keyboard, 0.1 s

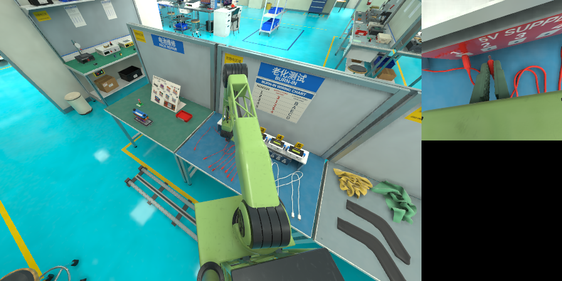R 196 1059 842, 27 87 42, 84 1 -55, 11. Base. Head -10 52. Camera 1088, 0 79 62, 100 0 0

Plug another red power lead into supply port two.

> d1 f1 w2 x11
